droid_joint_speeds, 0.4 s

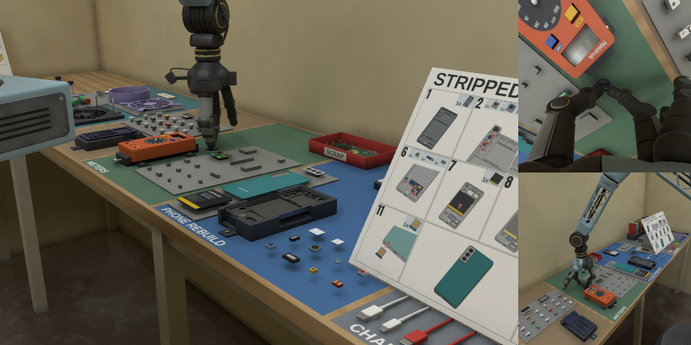R joints -9 48 -1 99 1 33 -17, 739 99 35, 0 0 -100, 91 41 0, 5, tips 0 -14 176, 30 117 163, 0 14 178, -30 117 163. Torso joints 510. Camera -325 -747 390, 79 53 -32, 55 -83 -2

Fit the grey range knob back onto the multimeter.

[0.00, -0.04, 0.00, 0.01, 0.00, 0.03, 0.00, 1.00, 0.000, 0.000, 0.000, 0.000, -0.024, 0.016, 0.000, 0.000, 0.000, 0.000, -0.024, 0.016, 0.000]
